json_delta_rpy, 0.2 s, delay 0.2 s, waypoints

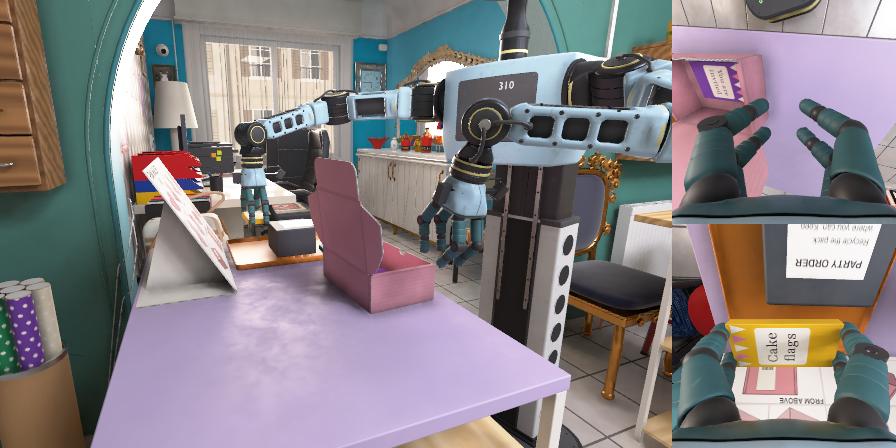R 519 -453 905, 1 0 -100, 22 98 0, 111, tips 19 -63 132, 19 64 131, -19 64 131, -19 -63 131. L 437 134 931, 3 -27 -96, 20 95 -25, 31, tips 19 23 131, 19 -23 131, -19 -23 132, -19 23 131. Base. Camera 949 536 1130, -57 -79 -23, -81 58 -1

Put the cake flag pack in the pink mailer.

{"right": {"position": {"x": -60.5, "y": 83.8, "z": 59.9}, "rotation": {"roll": 0.1, "pitch": 0.2, "yaw": 0.6}, "grip": 0.87, "thumb": {"thumb_x": 0.0, "thumb_y": 11.2, "thumb_z": 2.9}, "index": {"index_x": 0.0, "index_y": -15.2, "index_z": 3.7}, "middle": {"middle_x": 0.0, "middle_y": -21.5, "middle_z": 4.4}, "ring": {"ring_x": 0.0, "ring_y": 18.3, "ring_z": 4.0}}, "left": {"position": {"x": -0.7, "y": 0.9, "z": 0.2}, "rotation": {"roll": -0.1, "pitch": -0.3, "yaw": 0.2}, "grip": 0.28, "thumb": {"thumb_x": 0.0, "thumb_y": 0.2, "thumb_z": -0.1}, "index": {"index_x": 0.0, "index_y": -0.1, "index_z": -0.1}, "middle": {"middle_x": 0.0, "middle_y": 0.3, "middle_z": -0.9}, "ring": {"ring_x": 0.0, "ring_y": -0.4, "ring_z": -0.4}}, "base": {"forward": 0.3, "left": -0.7, "turn_left": 0.0}}
